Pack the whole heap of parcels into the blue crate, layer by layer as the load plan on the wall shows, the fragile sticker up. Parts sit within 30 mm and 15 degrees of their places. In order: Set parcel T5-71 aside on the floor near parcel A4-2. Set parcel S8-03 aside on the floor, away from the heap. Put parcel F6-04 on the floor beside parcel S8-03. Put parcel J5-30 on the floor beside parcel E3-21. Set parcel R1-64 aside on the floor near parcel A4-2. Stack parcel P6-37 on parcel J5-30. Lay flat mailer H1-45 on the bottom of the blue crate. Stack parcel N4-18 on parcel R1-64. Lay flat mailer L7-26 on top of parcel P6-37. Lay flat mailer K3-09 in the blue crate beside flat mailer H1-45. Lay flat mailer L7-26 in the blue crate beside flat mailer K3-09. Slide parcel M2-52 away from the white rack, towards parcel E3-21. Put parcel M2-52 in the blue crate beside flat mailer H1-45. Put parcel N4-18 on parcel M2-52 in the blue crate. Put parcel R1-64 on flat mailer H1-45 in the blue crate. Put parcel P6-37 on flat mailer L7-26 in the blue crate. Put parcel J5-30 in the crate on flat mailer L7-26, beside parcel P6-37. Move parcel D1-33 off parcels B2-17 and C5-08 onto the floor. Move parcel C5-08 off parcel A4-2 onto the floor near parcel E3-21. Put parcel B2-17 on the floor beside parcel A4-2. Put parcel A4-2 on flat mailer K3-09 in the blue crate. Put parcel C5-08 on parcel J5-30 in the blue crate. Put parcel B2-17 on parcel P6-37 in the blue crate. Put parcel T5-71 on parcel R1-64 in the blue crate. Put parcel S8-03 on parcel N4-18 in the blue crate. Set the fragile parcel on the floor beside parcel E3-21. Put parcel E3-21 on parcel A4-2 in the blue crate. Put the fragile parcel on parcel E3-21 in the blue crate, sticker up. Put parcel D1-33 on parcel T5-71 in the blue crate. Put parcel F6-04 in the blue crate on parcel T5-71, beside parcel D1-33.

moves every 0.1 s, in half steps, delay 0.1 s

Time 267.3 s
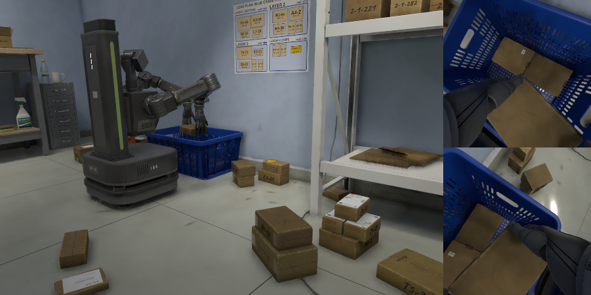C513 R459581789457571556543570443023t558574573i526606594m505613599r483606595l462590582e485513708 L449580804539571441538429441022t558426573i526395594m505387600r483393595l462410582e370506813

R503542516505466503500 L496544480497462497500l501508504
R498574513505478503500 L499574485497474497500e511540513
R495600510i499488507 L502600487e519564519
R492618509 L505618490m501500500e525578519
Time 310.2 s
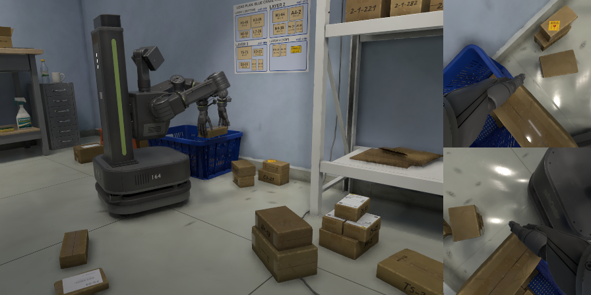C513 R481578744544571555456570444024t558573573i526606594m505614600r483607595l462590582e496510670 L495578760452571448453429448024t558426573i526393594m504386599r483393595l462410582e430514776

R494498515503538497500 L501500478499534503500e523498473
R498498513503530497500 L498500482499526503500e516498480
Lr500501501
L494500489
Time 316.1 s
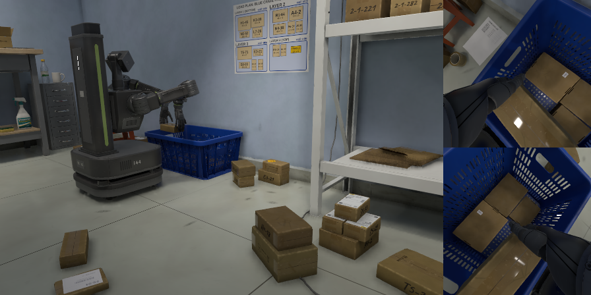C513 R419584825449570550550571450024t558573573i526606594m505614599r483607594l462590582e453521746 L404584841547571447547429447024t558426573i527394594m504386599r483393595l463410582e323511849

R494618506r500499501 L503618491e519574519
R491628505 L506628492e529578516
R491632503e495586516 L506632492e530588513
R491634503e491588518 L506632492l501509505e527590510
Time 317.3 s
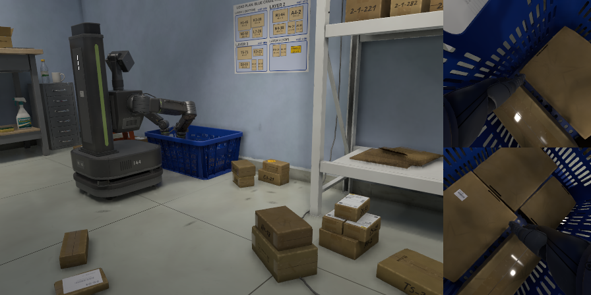C513 R419639826447571547553571453024t558573573i527605594m505614600r483607595l462590582e448554754 L403639841550570449550429450023t558426573i526394594m504386599r483393595l462410582e333546852

R489550506i499490505r500499500 L506552492
R491540505l502494504 L506542494
R491528505i499491505 L508528493
Ll502508504
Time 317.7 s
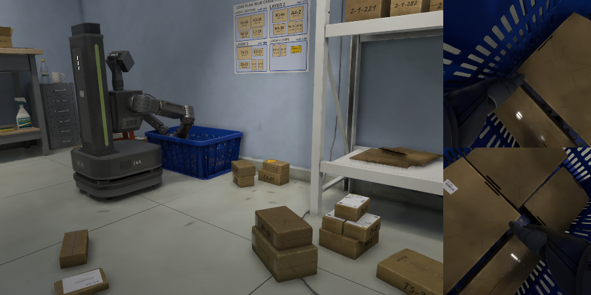C513 R420648826447571547553571453023t558573573i527605594m505614600r483606595l462590582e445560755 L403648840550570449550429450023t558426573i526394594m504386599r483393595l462410583e335553851

hold
R491500505l501493504
Ri498491505 Li500508504l502507504
Rr500500501
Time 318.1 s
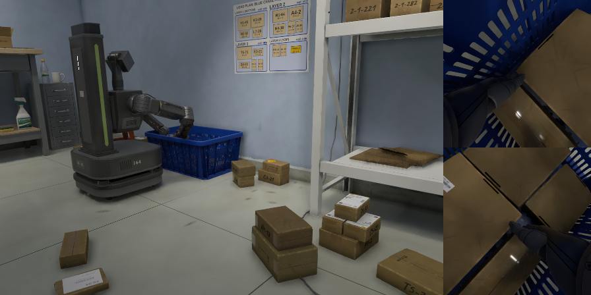C513 R419650826447571547553571453024t558573573i527605594m505614600r483607595l462590583e444562755 L403650841550571450550429450023t558426573i526395594m504386599r483393595l462411583e335554850

Ri499495504m500503498r500503498l501496502 L508500491497498497500i500504502m501497498r500497498l501504503
R493500504r500503498l500496502 L506500494i500503502l501503502
Ri499497502m500504497r499504497l500498501 L504500494i500502502r500497498l501503502
R496500501i499499501m500503497r499504497l499499500 L501500497i501500500m500497497r500496498l501501501
R497500499i500499500m500503497l499500500 L498500501m500498498r500498499
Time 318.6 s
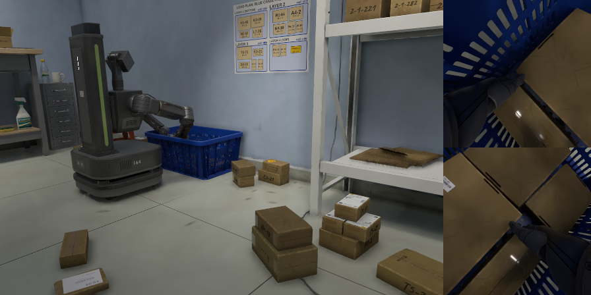C513 R419650826447571547553571454026t558573573i526607594m505617597r482611593l462591581e444562755 L403650840550571450550429450025t558426573i527393594m505383597r483390593l462409582e335554850

R499500498503500503500i500502499m500504497r500503497l499502499 L496500501i501496497m500496496r499496497l500498498
R501498497i500503498l499502498 L497498503i501495497l499498498
R501490497i500503498l499502498 L497490503i500495496l499497497
R501478497i501503497m500500499l500502498 L497480503l499497497
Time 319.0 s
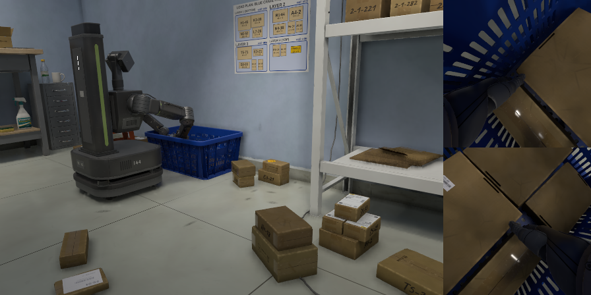C513 R419650826446570547553572454030t558573573i527610592m505622594r482614589l461593580e444562754 L403650841551570449550428451030t558426573i528389590m505379593r482386590l462407580e335554850

R501456497l500502498 L498456501m500499500l499497498
R502436499i501502498 L500436500i500499499
R502420499 L500420500
R500412500 L500412500
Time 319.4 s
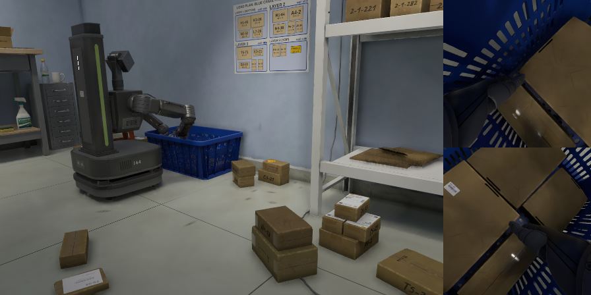C513 R420643825446569548552572454031t558573573i528613589m505621593r482614589l460596577e446558753 L403644841551569449550428451031t558426573i528387589m505378593r482385589l461404578e333551851

R500402500 L499402498
R499394498 L499394498
R499382498 L501382497
R500374500 L500374500e474432504
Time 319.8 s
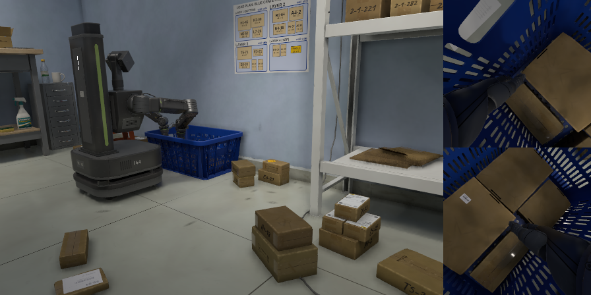C513 R419629825446569548552572454031t558573573i528613589m505621593r482614589l460596577e450550751 L403629841551570450550428451031t558426573i528387588m505378593r482385589l461404578e328543853

R498364501 L500362500e469426502
R500354500e513414481 L500354500e472426499
R501352497 L503352495500500500500e469428496
R508356491500498500500 L507356489500498500500
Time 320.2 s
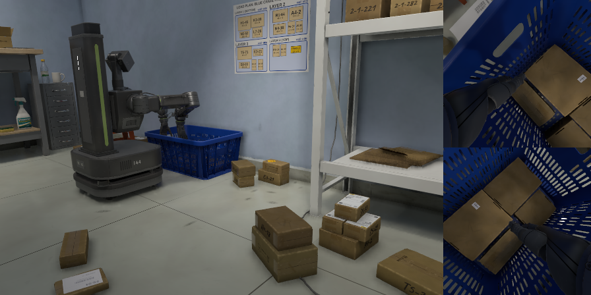C513 R420608826446569548552572454031t558573573i528613589m505621593r482614589l460596577e453538749 L403608841551570450550428451031t558426573i528387588m505378593r482385589l461404578e324532854

R526378477502492499500 L522378471501494497500
R549404458505486496500 L540404451503488497500
R576436438507478496500 L561436425506480494500
R597458423509472495500 L576458407508474493500
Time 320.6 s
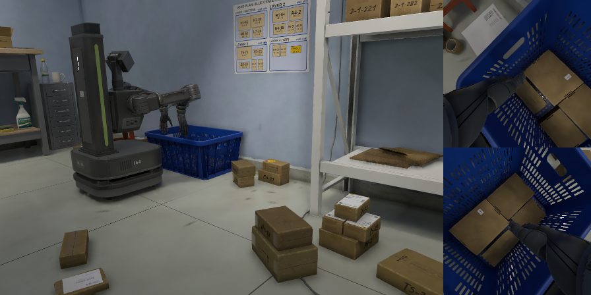C513 R424589822445569547555572458031t558573573i528613589m505621593r482614589l460596577e456527743 L407590837554570453551428453031t558426573i528387588m505378593r482385589l461404578e322522853

R609474415511470494500 L586472393510470492500e600460466
R613480409511468494500 L591478387510470492500e614460455
R615482409510468492500 L592482385510468492500e623462444
R617482408510468492500 L594482384510468492500e625466433
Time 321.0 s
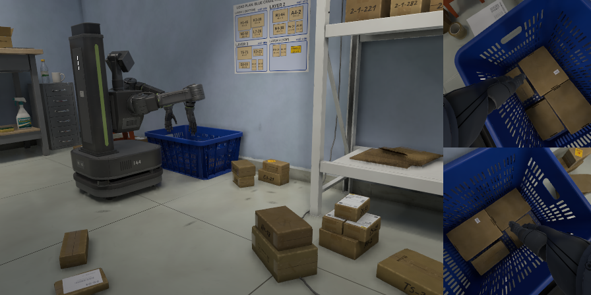C513 R440585809440569542563572471031t558573573i528613589m505621593r482614589l460596577e463526726 L420585821563570466555429457031t558426573i528387588m505378593r482385589l461404578e336516848

R617482408511468494500 L595482381510468492500
R617484408513468494500 L595482381510468492500
R614484411513468496500 L594484384511470494500
R607486416511470496500e500514420 L590484390511472494500
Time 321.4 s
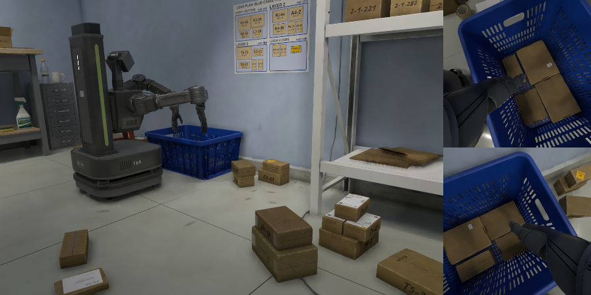C513 R458582795436568535569571487031t558573573i528613589m505621593r482614589l460596577e466528709 L435583804570569481560429463031t558426573i528387588m505378593r482385589l461404578e355511837

R586488431509476497500e497500442 L572488408509476495500e589506413
R563490449505482496500e495490461 L553490432507482496500e564518438
R537492471503490497500e497490480 L531494460e537520466
Re497494492 Le518516485
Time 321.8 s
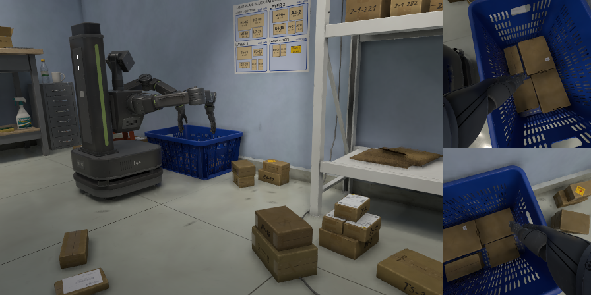C513 R471581784433567530571571499031t558573573i528613589m505621593r482614589l460596577e466529697 L446581791573569493563430467031t558426573i528387588m505378593r482385589l461404578e370511823

hold
hold
hold
hold
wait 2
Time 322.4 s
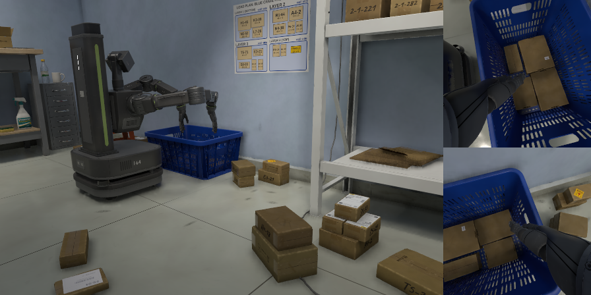C513 R473580783433568530571570500031t558573573i528613589m505621593r482614589l460596577e466528696 L448581789573568494563430467031t558426573i528387588m505378593r482385589l461404578e372513821

B501497497
B503492493
L499498498 B505485487
B508479482
B510473476
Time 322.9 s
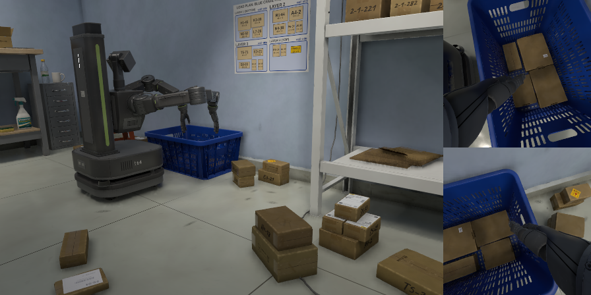C513 R477580779433568531571570499031t558573573i528613589m505621593r482614589l460596577e468528692 L452581786573568493562430466031t558426573i528387588m505378593r482385589l461404578e377513819

B512467471
B513461466
B514456462
B516451458
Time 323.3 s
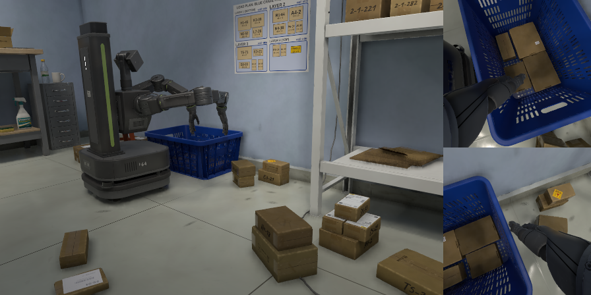C513 R493580762436568536571570493031t558573573i528613589m505621593r482614589l460596577e477528676 L469580771572568487559430461031t558426573i528387588m505378593r482385589l461404578e397513810

B518447454
B519443450
B519439447
B520435444
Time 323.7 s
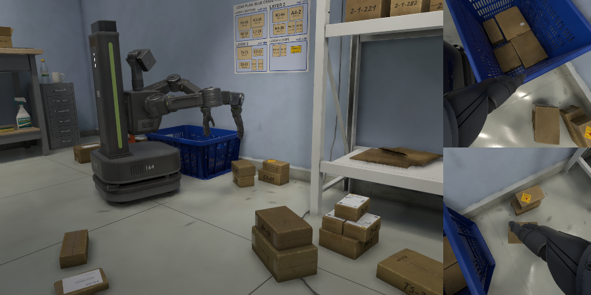C513 R517581731441568544569570484031t558573573i528613589m505621593r482614589l460596577e490528648 L493581743570568478554430454031t558426573i528387588m505378593r482385589l461404578e427513791

B521432441
B522430439
B522429438
B523428438
